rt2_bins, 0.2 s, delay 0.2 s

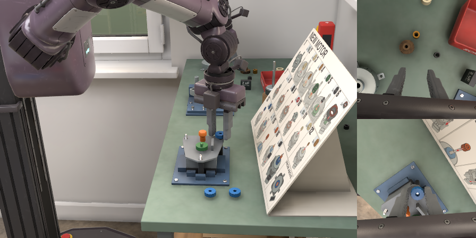R 461 -222 70, 0 0 -100, 80 -60 0, 30. L 567 331 58, 29 6 -96, 22 -98 1, 40. Base. Camera 363 -1192 571, 0 90 -43, 100 -2 -4

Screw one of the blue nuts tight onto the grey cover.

0 128 128 128 128 128 219 186 128 128 128 128 128 128 163 128 128 128
